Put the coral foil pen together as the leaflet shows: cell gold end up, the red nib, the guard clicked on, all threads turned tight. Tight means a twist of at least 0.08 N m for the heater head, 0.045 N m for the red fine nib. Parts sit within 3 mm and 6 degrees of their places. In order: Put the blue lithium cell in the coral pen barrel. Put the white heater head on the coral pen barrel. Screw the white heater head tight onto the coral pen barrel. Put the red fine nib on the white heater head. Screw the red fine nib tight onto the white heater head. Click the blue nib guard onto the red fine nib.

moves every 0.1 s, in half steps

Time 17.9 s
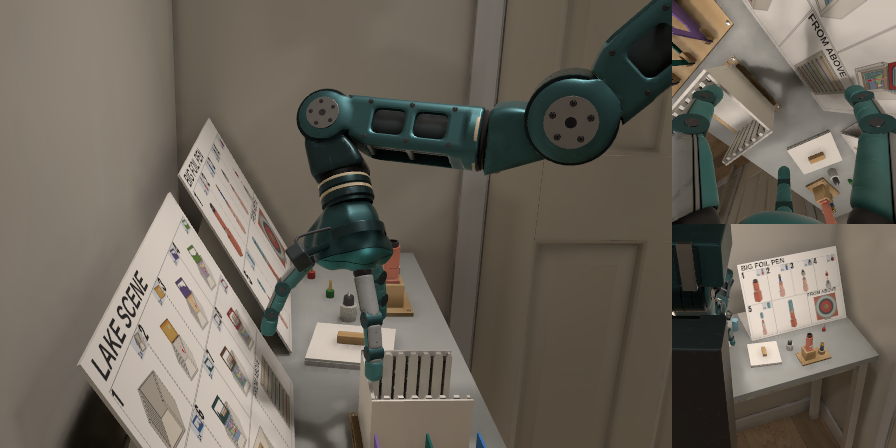C518 R502598445496600502460497591148t500416653i573542653m427542653e560532439

hold
R501498501500510503500t500506500i495497500m505497500
R507494505502524509500t500512500i490494500m510494500
R514490509502534511500t500511500i490494500m510494500
R519488515502538511500t500509500i491495500m509495500
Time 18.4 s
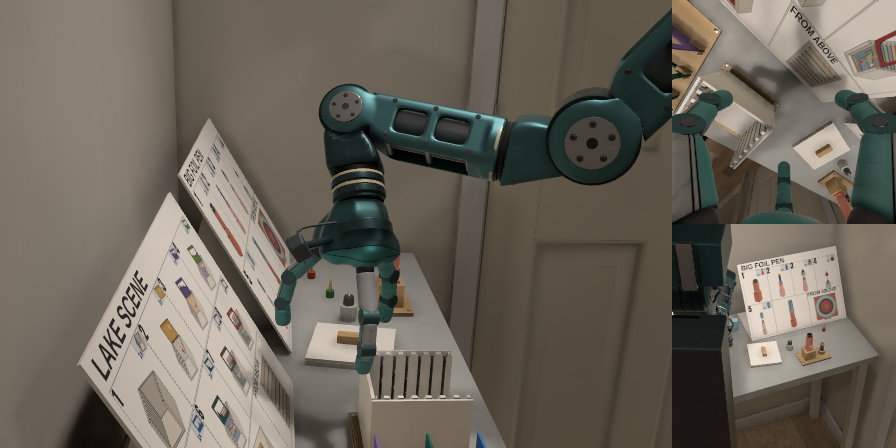C518 R504596446491599504477494597127t500428653i562536653m438536653e566536438

R524484521502538511500t500506500i491495500m509495500
R529484525502538514500t500505500i491495500m509495500
R534482529502538514500t500505500i491495500m509495500
R539482534501538513500t500507500i491495500m509495500
R542480537501538513500t500508500i490494500m510494500
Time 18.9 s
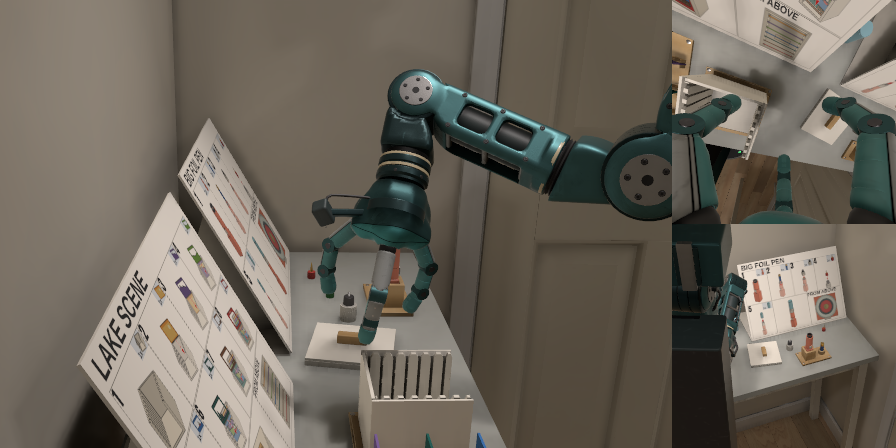C518 R511592453482598509509492599103t500436653i550529653m450529653e581545437

R545478540501538513500t500508500i490494500m510494500
R547478543501536513500t500508500i490494500m510494500
R547478543501536513500t500508500i490494500m510494500
R549480545501538513500t500508500i489494500m511494500
R549480545501538513500t500509500i489494500m511494500
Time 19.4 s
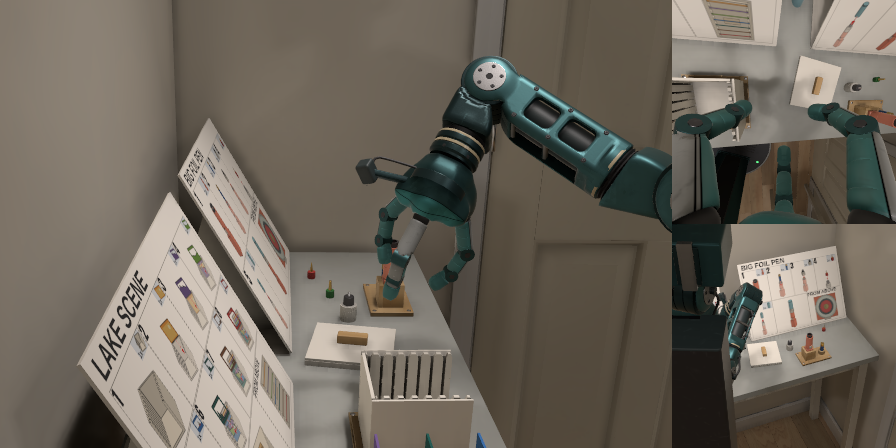C518 R524586466474595518546496589068t500451653i534519653m466519653e596550434

R550480546501534513500t500512500i489494500m511493500
R552480548499530511500t500512500i489493500m511493500
R554482551500522508500t500513499i489494499m511494499
R556484552t500513499i494497499m506497499
R542490540t500513500i496498500m504498500
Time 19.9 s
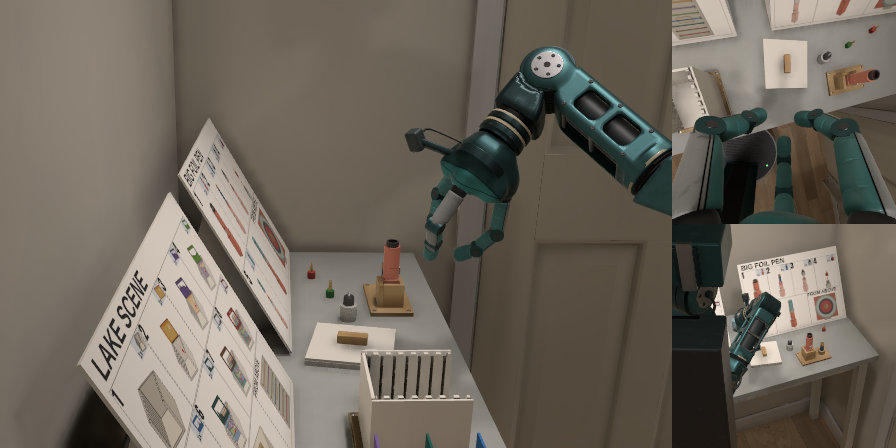C518 R536581478471593522562501579035t500468652i520511652m480511652e604551432

R520496519i499500500m501500500
R504500504t500506497i488493495m512493495
Rt500502500i499499500m501499500
Rt500506498i494497497m506497497
Rt500513495i488493492m512493492
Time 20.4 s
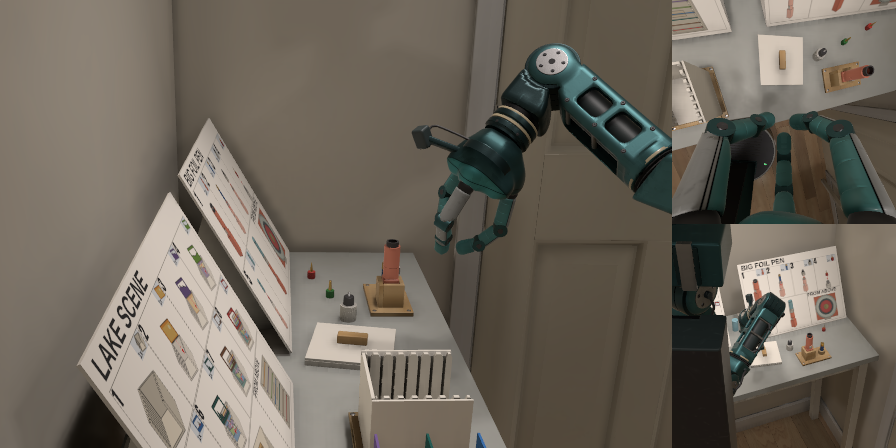C518 R539580480471593522562500579016t500481651i513508650m487507650e604551433

Rt500499501i503502501m497502501 B501500499
Rt500496503i508504504m492504504 B509500490
B524499474
R497502503500502500500 B539498457
B551498446
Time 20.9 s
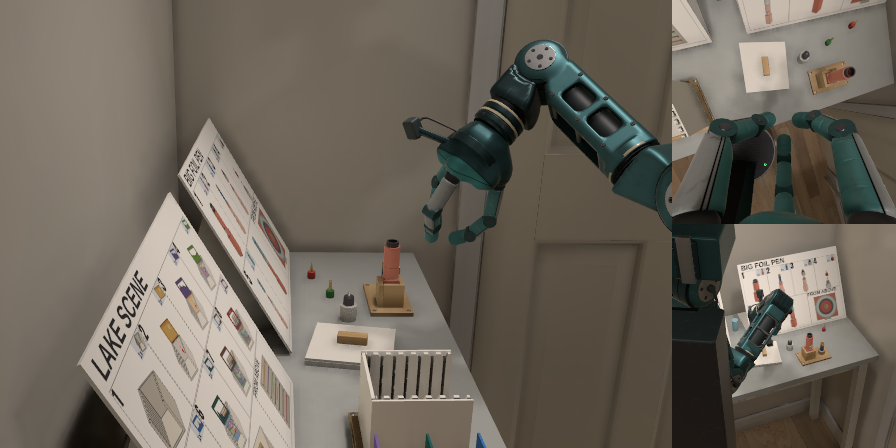C518 R537580489472593525567500574024t500479653i517510652m483510652e597551438

B557497440
B559497436
R503500503 B554497440
B545498452
R507496497 B531499467
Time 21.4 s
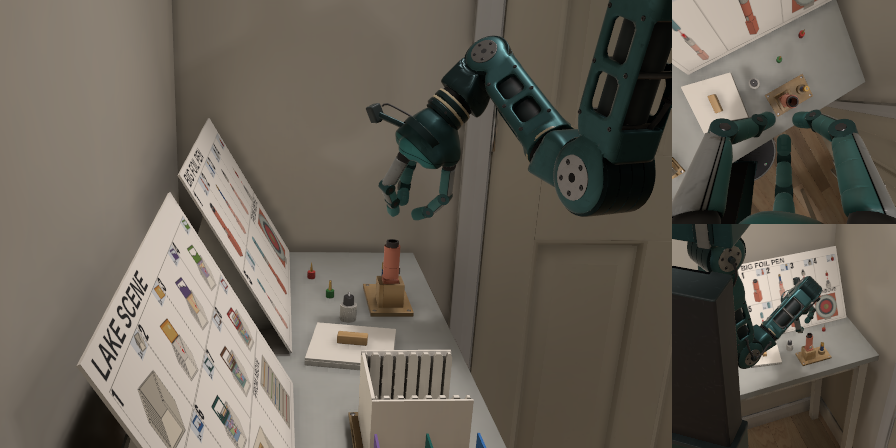C518 R528581523479593530582500557024t500479653i518510652m482510652e578551456

B516499484
R502496492
hold
R503498495
hold
